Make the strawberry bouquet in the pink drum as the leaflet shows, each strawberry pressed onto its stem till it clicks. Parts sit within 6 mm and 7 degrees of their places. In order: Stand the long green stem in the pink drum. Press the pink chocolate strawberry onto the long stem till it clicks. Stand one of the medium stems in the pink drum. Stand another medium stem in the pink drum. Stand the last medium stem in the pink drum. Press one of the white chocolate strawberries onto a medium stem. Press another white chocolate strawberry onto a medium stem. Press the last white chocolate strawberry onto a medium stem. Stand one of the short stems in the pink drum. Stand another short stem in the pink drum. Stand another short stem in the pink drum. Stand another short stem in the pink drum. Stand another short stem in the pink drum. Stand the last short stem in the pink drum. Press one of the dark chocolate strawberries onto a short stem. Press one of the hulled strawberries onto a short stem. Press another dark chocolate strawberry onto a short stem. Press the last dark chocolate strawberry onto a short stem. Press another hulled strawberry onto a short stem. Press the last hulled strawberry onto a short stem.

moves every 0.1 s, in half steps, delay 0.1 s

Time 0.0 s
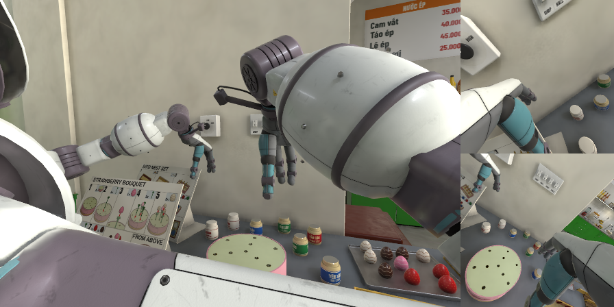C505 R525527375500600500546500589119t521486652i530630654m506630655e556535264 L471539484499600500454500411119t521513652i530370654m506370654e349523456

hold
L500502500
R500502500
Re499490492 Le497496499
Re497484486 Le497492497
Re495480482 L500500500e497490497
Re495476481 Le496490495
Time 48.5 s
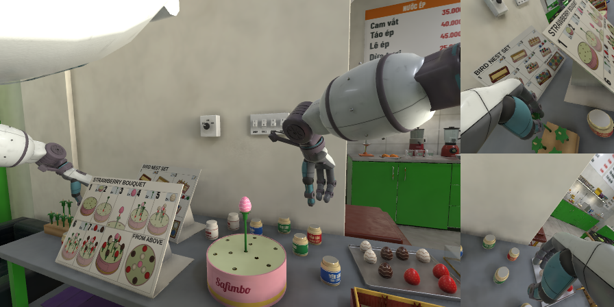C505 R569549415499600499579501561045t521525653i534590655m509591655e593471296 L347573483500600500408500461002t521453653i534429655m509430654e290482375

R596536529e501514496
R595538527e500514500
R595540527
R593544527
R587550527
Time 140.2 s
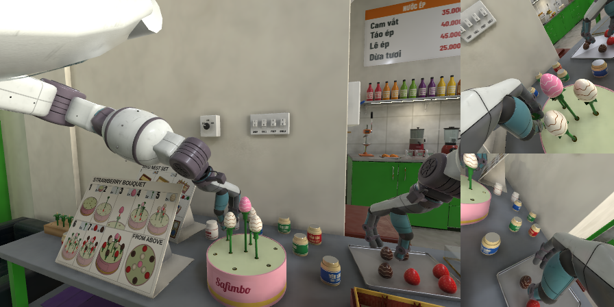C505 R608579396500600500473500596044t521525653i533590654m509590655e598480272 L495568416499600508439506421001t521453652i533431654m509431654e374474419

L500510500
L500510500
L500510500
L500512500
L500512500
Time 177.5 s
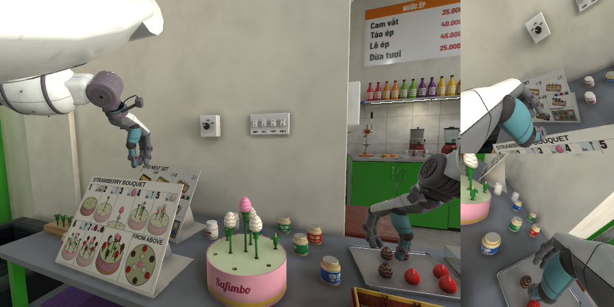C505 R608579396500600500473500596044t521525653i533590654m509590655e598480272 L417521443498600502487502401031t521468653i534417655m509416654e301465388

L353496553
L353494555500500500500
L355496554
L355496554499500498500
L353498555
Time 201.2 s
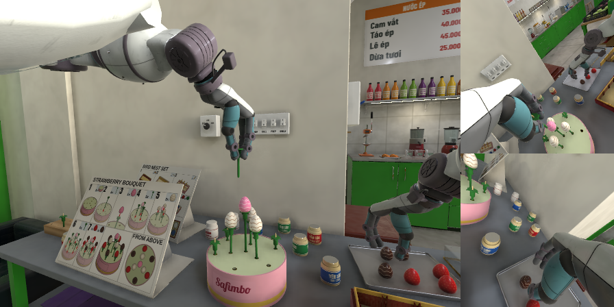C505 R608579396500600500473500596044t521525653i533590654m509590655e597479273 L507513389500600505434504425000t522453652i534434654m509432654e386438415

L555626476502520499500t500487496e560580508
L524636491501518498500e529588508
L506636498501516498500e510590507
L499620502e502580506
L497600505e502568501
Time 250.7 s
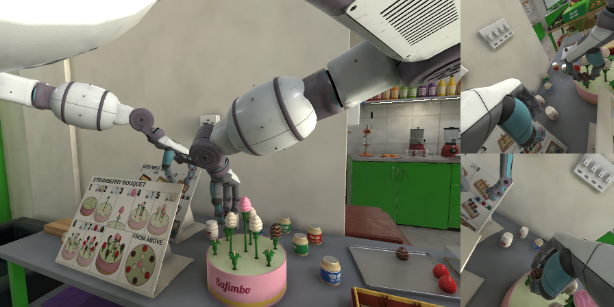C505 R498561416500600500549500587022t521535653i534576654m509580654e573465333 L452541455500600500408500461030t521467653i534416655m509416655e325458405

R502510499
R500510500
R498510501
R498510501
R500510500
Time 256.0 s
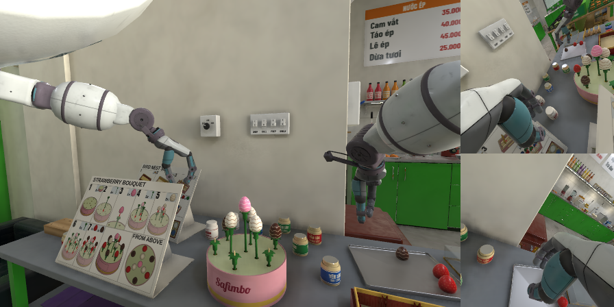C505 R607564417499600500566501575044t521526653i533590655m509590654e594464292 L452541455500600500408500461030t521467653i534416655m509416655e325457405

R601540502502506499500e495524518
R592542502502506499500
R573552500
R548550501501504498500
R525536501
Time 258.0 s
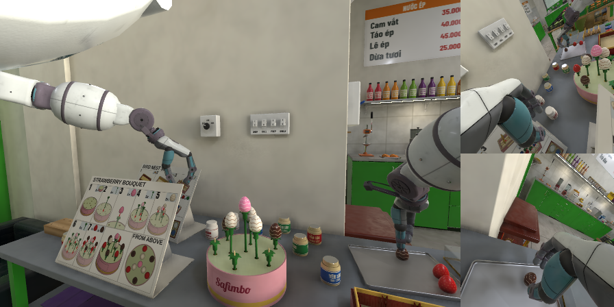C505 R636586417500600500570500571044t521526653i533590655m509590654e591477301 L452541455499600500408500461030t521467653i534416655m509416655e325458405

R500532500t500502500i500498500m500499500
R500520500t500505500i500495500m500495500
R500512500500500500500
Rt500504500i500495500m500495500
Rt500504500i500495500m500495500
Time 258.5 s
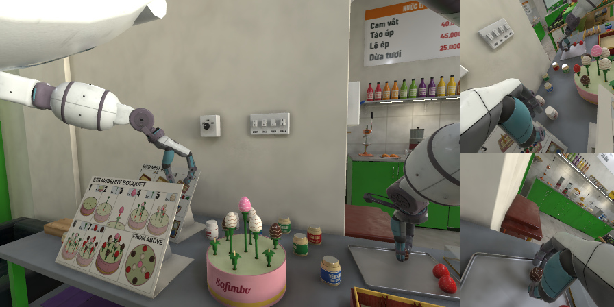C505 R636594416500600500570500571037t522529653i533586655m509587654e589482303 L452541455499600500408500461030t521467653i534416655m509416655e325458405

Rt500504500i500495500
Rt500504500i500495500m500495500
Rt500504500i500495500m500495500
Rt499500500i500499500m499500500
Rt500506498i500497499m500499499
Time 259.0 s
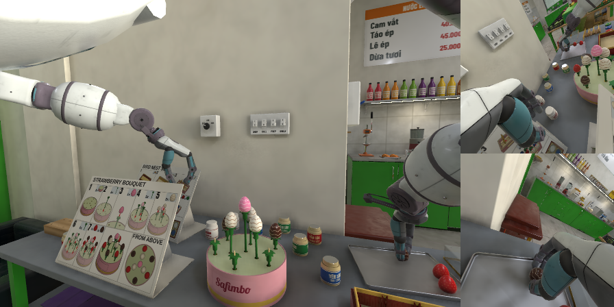C505 R636594417500600500570500571027t522533654i533580655m509581655e589482303 L452541455499600500408500461030t521467653i534416655m509416655e325458405

Rt501513497i499495498m500496498
Rt502517495i499493497m500493497
Rt501515496i499493498
Rt501515496i499492498m499492497
hold
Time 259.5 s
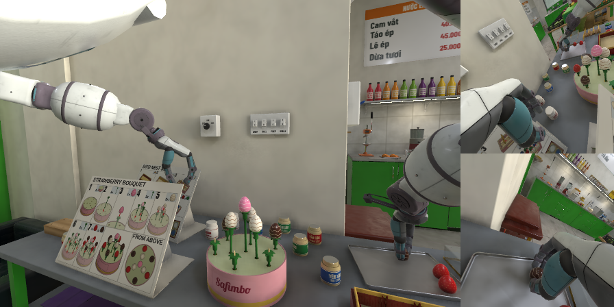C505 R636594416500600500570500571023t522537652i533579654m509581654e589482303 L452541455499600500408499461030t521467653i534416655m509416655e325458405

hold
R501498498m500493498
hold
hold
hold
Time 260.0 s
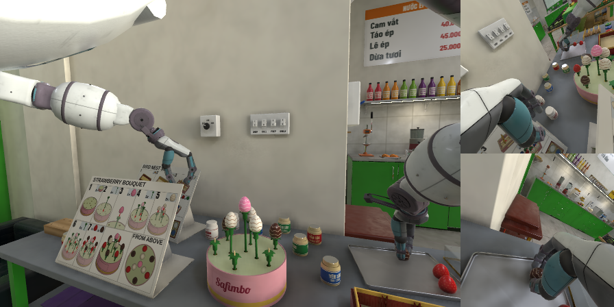C505 R636594416500600500570500571022t522537653i533578654m509580654e589482303 L452541455499600500408500461030t521467653i534416655m509416655e325458405

R500488500
R498472501
R496446499500498500500e510466483
R491428496500492500500e515454473
R475416493500480500500e519450457
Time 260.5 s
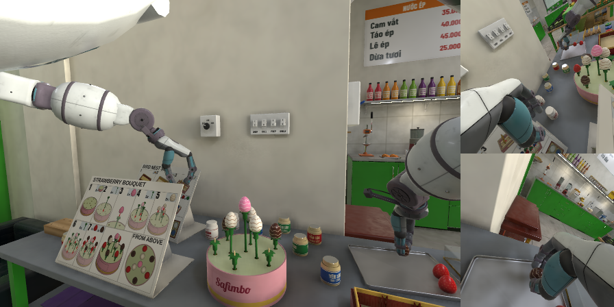C505 R635588416500600500570500571022t522537653i533578654m509580654e591479301 L452541455499600500408499461030t521467653i534416655m509416655e325458405

R458420485500470500500e522456446
R443422483500464500500e520458440
R429434479498462501500e517464443
R421448477498462501500e514472446
R416456476501462502500e510478449
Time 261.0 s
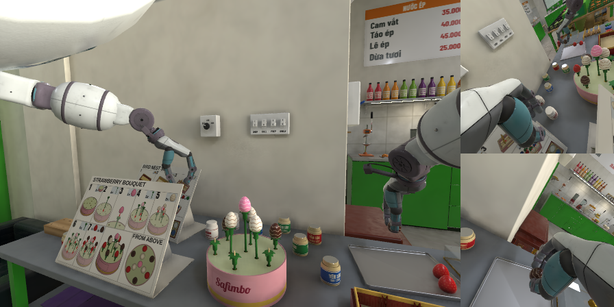C505 R623569412501600500549500587022t522537653i533578654m509580654e596467287 L452541455500600500408499461030t521467653i534416655m509416655e325458405

R411464474501462502500e508480456
R409470472499462502500e507486458
R407478473499462502500e506494463
R407478473499462502500e505494465
R407476475499462502500e502492472
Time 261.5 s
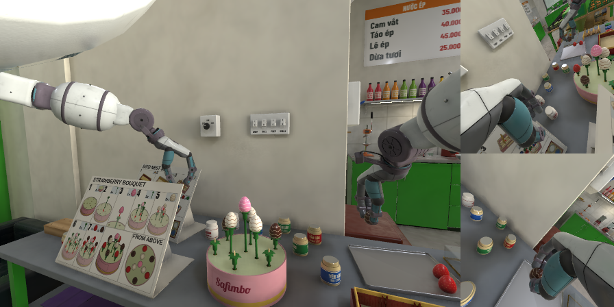C505 R600560405501600500517500599022t522537653i533578654m509580654e598463275 L452542455499600500408499461030t521467653i534416655m509416655e325458405

R407478473499462502500e502494479
R405480473499462502500e501496483
R407480473499462502500e502498485
R407476475501462502500e501496487
R407480473498462501500e500498494
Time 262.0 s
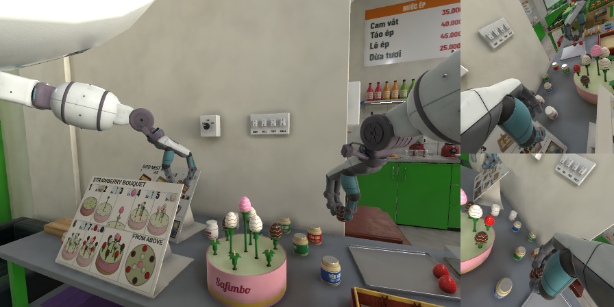C505 R575554399500600500482500598022t522537653i533578654m509580654e598461269 L452541455500600500408500461030t521467653i534416655m509416655e325457405

R405478475498462501500t500514496m500493497e500496500
R405480473499462502500e499498504
R405480473499462502500e499498511
R405478475499462502500e499496513
R405482473499462502500e498498521
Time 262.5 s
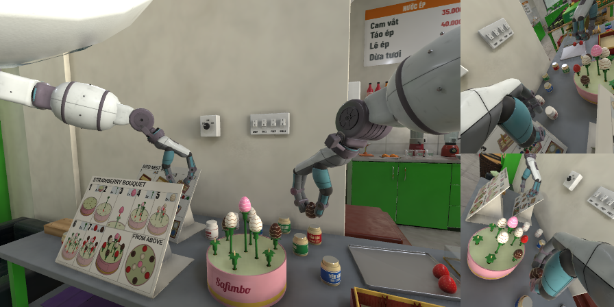C505 R551548392501600501450500587022t522537653i533578654m509580654e598460269 L452541455500600500408500461030t521467653i534416655m509416655e325457405

R405480473498462501500
R405480473498462501500
R405486473499464502500
R403492474499462502500e495498539
R403500474501462502500e492498546
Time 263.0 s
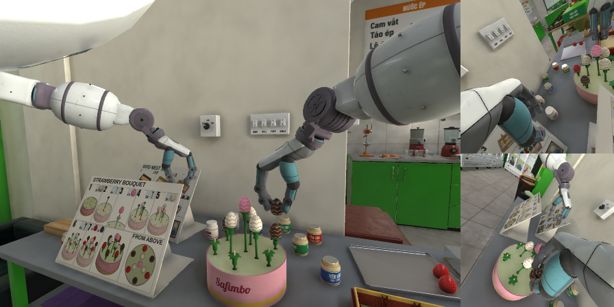C505 R526543384500600500424500565022t522537653i533578654m509580654e598459275 L452541455499600500408499461030t521467653i534416655m509416655e325458405

R407516475500462500500e491504555
R416540476498464501500e490518559
R444558485498476501500e491526548
R471568494499490502500e492528531
R491564496e495528518
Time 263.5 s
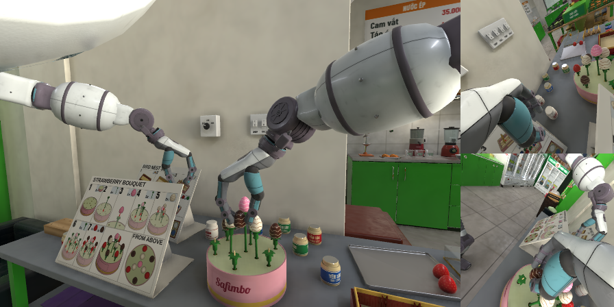C505 R505550379501600500408500539022t522537653i533578654m509580654e595462288 L452541455500600500408500461030t521467653i534416655m509416655e325458405

R500546500e498520509
R502524499
hold
R498498501
hold
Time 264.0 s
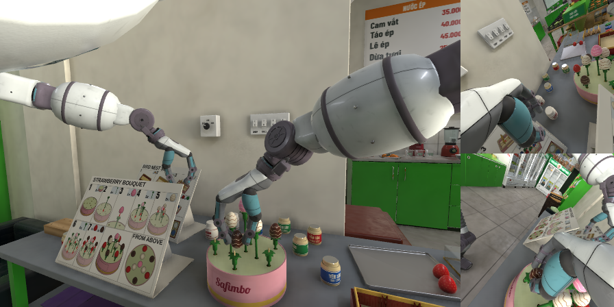C505 R504560378499600500407500538022t522537653i533578654m509580654e595466291 L452541455499600500408500461030t521467653i534416655m509416655e325458405

hold
hold
R500502500
R498504499
R493506498
R493506496
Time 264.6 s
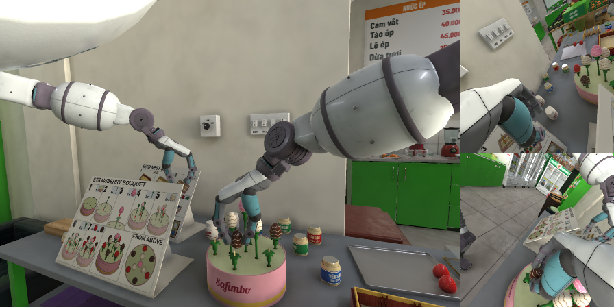C505 R504560378499600500408500538022t522537653i533578654m509580654e595466291 L452541455499600500408499461030t521467653i534416655m509416655e325458405

R495506497
R498508499
R500510500
R500512500
R500512500
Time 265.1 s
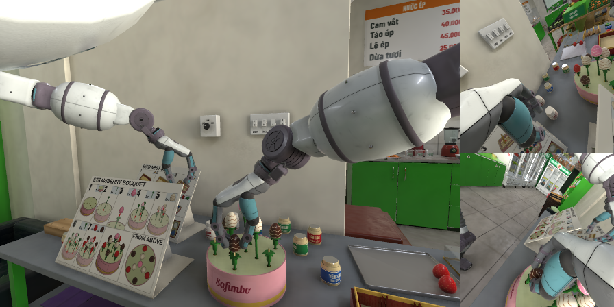C505 R502562377499600500407500538022t522537653i533578654m509580654e594467292 L452541455499600500408500461030t521467653i534416655m509416655e325458405

R500510500
R500508500
hold
hold
R500500500
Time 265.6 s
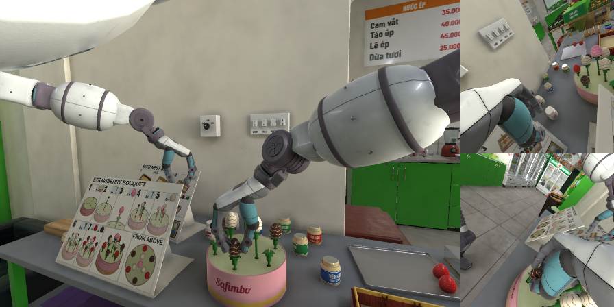C505 R502565378499600500407500538022t522537652i533578654m509580654e594468292 L452541455499600500408500461030t521467653i534416655m509416655e325458405

hold
hold
R500502500
R500506500
R500508500
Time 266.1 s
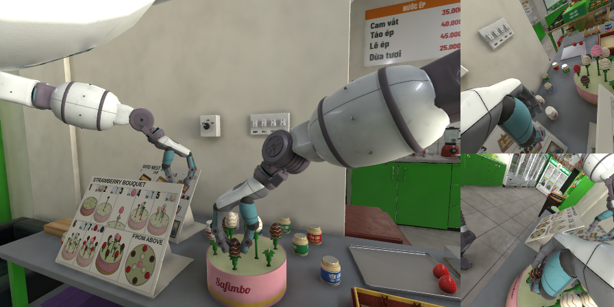C505 R502565378499600500407500538022t522537652i533578654m509580654e594468292 L452541455499600500408500461030t521467653i534416655m509416655e325458405

R500510500
R500512500
R502516499
R502518499
R502520499
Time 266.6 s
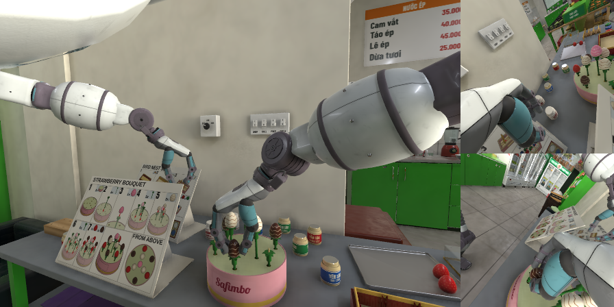C505 R502566378499600500407499538021t522537652i533578654m509580653e594469293 L452541455500600500408500461030t521467653i534416655m509416655e325458405

R502500501
R504500499
hold
L500498500
hold
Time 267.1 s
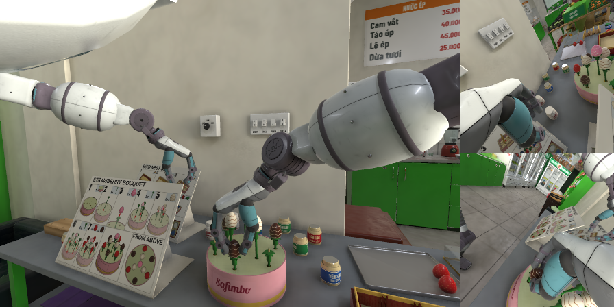C505 R502566378499600500407499538021t522537652i534578654m509580653e594470292 L452541455500600500408499461030t521467653i534416655m509416655e325458405

hold
R502504499t501510498i499495499m500495499
R502506499t500503500i500499500m500499500
Rt500499500i500501500m500501500
hold
Rt500499500i500501500m500501500
R502502499i500501500m500501500
R502492499t500497500i500503500m500504500
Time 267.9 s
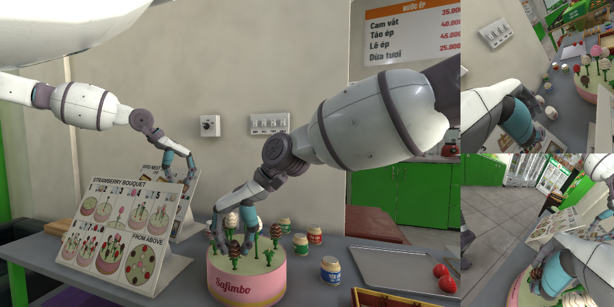C505 R502566378499600500407499538025t521535653i534580654m509581653e594470292 L452541455500600500408500461030t521467653i534416655m509416655e325458405

R502480499t500492500i500510500m500509501
R500468500t500491500i499511500m500510501
R500458500t500494500i500507500m500505501
R506444500e504472486
R517432501500502500500e506466477
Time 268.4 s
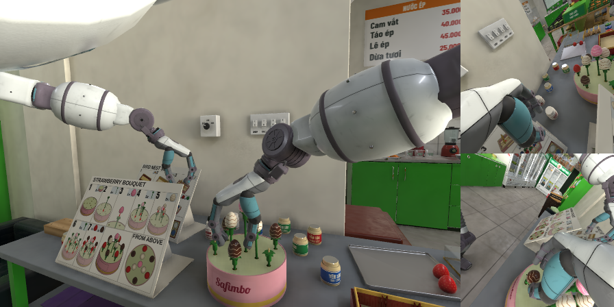C505 R502559377499600500407499538044t521526653i533591654m509591654e595466290 L452541455500600500408500461030t521467653i534416655m509416655e325458405

R541430505500508500500e511470457
R566438506500516500500e511478443
R590458509500518500500e511488437
R603484510500518500500e509498439 L502500499
R607508511498520499500
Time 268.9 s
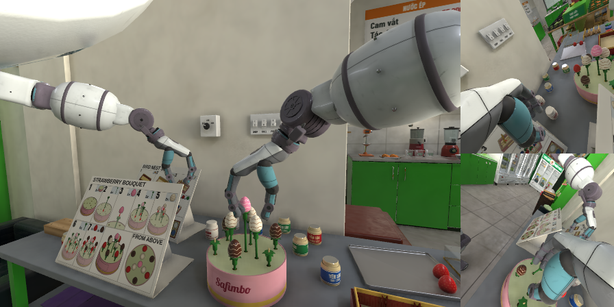C505 R518543379499600501412499548044t521526653i534590654m509590654e598461275 L452541455500600500408500461030t521467653i534416655m509416655e325457405

R606518513498520499500
R604522514499518498500
R603528512500518500500e503510468
R603528512500518500500e503506474
R605528511499520498500e502508479
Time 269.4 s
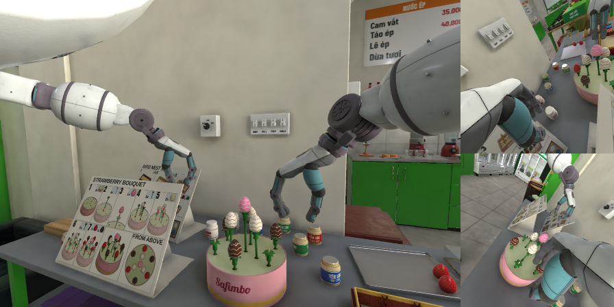C505 R543548382499600500421499561044t521526653i534590654m509590654e599464267 L452541455500600500408500461030t521467653i534416655m509416655e325458405

R603530512499520498500e501510483
R603528512501518498500e501508487
R603530510499518498500e500510492
R603530510499518498500e499510496
R603530512501520498500e500510500
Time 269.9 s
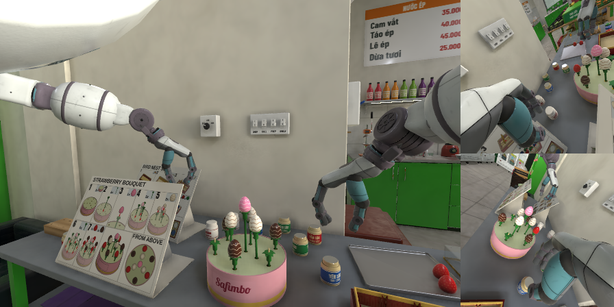C505 R573556385499600500433500575044t521526653i534590654m509590654e599467263 L452541455500600500408500461030t521467653i534416655m509416655e325457405

R601530510502520499500e500510506
R601532510500518500500
R603526512499518498500
R603532510499520498500
R601532510501520498500e498516523
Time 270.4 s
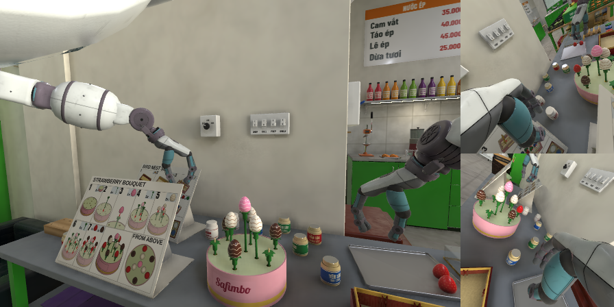C505 R597563387499600500446499584044t521526653i534590654m509590654e599470266 L452541455500600500408500461030t521467653i534416655m509416655e325457405

R601530512501518498500e498514530
R601530512499518498500e495518535
R599536511499520498500e495526539
R599532513501520498500e491526542
R592536509499518498500e489530547
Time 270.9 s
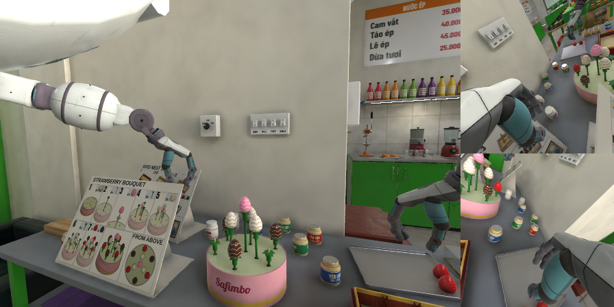C505 R625571390499600500461499592044t521526653i534590654m509590654e598475274 L452541455499600500408500461030t521467653i534416655m509416655e325458405

R581536508499516498500e489532549
R562536507499512498500
R542530507499508498500
R520518505
hold
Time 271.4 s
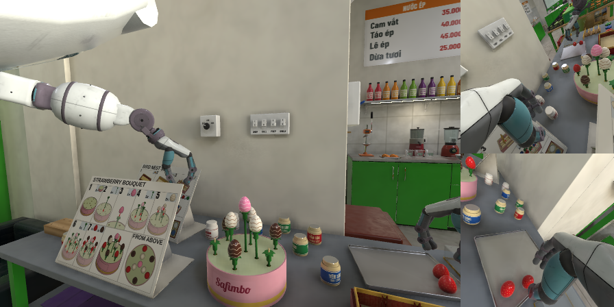C505 R644579392498600500473500596044t521526653i534590654m509590654e594484286 L452541455499600500408499461030t521467653i534416655m509416655e325458405

hold
hold
R496518501
R493536504
R493550504
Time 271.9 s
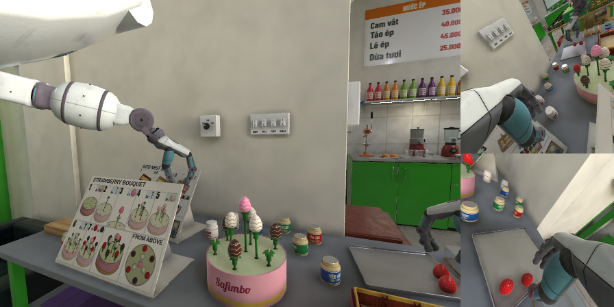C505 R645581392499600500473500596044t521526653i534590654m509590654e594485287 L452541455500600500408500461030t521467653i534416655m509416655e325457405

R497550503
R498546499
R498534499t500501500i500499500m500498500
R502520499t500505500i500495500m500495500
R500512500m500495500
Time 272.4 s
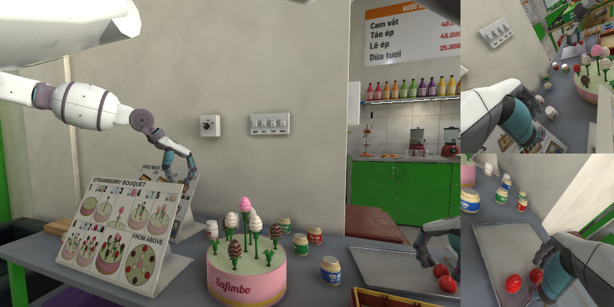C505 R644593393499600500473500596044t521526653i534590654m509590654e591492291 L452541455499600500408499461030t521467653i534416655m509416655e325458405

Ri500495500m500495500
Rt500503500i500495500m500495500
R500500500i500495500m500495500
Rt500503500i500495500m500495500
Rt500503500i500495500m500495500
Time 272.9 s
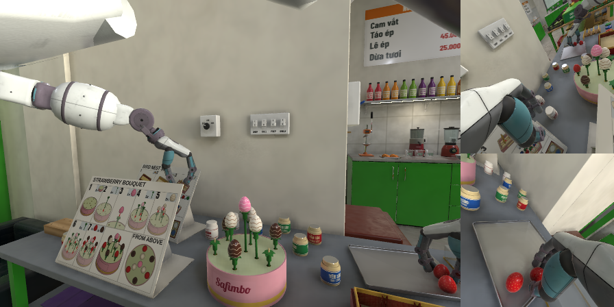C505 R644594393500600500473500596030t521531653i534582655m509582655e591494291 L452541455499600500408500461030t521467653i534416655m509416655e325458405

Rt500498500i500495500m500500499
Rt500498500i500495500m500501499
Rt500506499i499498499m500497499
Rt501513498i499498499m500494499
Rt501510498i499500499m500495499
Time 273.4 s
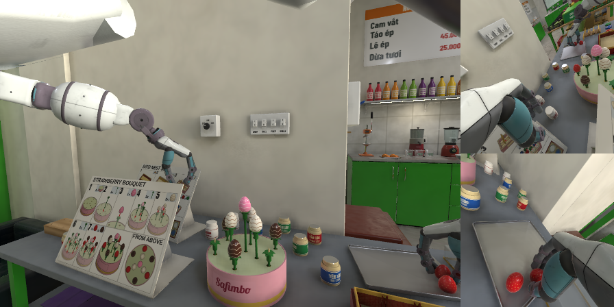C505 R644594393500600500473500596028t521530653i534577655m509581654e591494291 L452541455499600500408499461030t521467653i534416655m509416655e325458405

R500498500t501509498i500498499
R500488500t501509498i500496499m500495498
R496474501t500510498m500494498
R475458501i499495499m499493498
R450450500t500511498
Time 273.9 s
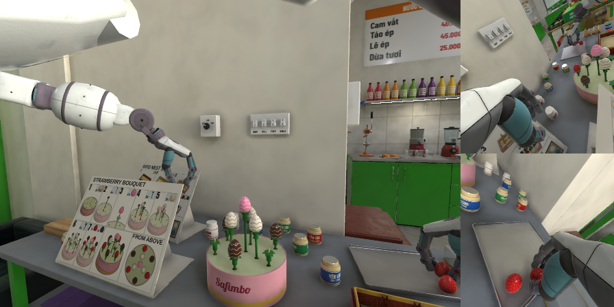C505 R643592393500600500473500596024t522534653i534578654m509579654e592492290 L452541455499600500408499461030t521467653i534416655m509416655e325458405

R427444500502498499500i499495499m499493498
R411444503t501513497i499494498m500492497
R403448503t501515496i499493498
R399450504501496502500t501516496m500491497e511452459
R399452502
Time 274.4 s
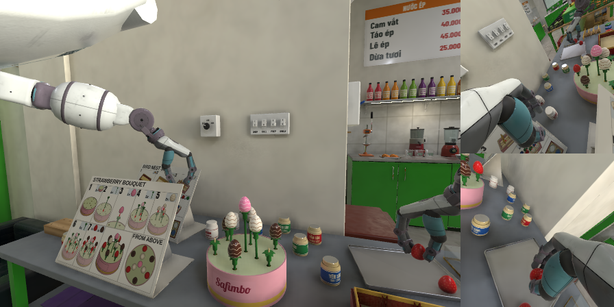C505 R624578393500600500473500596023t522534653i533577654m509578654e597479275 L452541455500600500408500461030t521467653i534416655m509416655e325458405

R399452502
R398452500501496502500
R398452500e503466482
R398454500
R399452502499498502500
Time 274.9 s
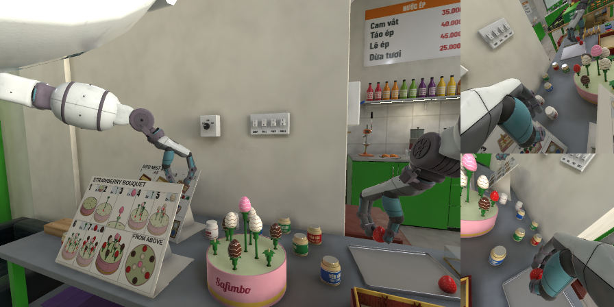C505 R597566394500600501470499595023t522534653i533577654m509578655e599469267 L452541455500600500408500461030t521467653i534416655m509416655e325458405

R399454502499496502500
R399454502e499476502
R396454501501496502500e498474509
R397452503
R396458501498496501500
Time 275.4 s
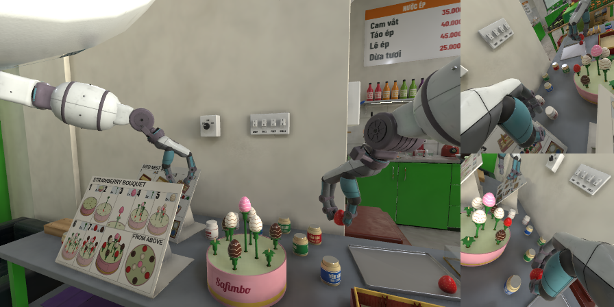C505 R570554394500600501468499595023t522534653i533577654m509578655e599462266 L452541455500600500408500461030t521467653i534416655m509416655e325457405

R399452502
R398452500e496478524
R398456498501498502500e494476531
R396456501501496502500e495476533
R396456501e493478542
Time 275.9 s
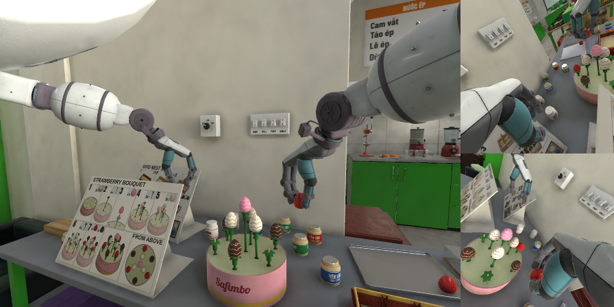C505 R543542394500600500467500594023t522534653i533577654m509578655e598457272 L452541455499600500408499461030t521467653i534416655m509416655e325458405

R396456501e491478546
R396456501499496502500e490478551
R397454503e485474556
R394468499498496501500e483478565
R392474502e479480571
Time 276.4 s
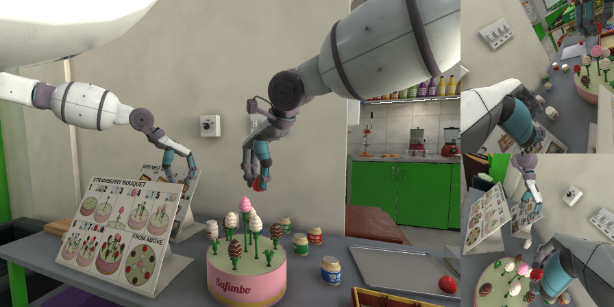C505 R513530395500600500464500593023t522534653i533577654m509578655e594450288 L452542455499600500408499461030t521467653i534417655m509416655e325458405

R392492500501496502500e473488579
R404530499
R423562501
R454590501501498502500
R482602501i499495499m499491496e492560531
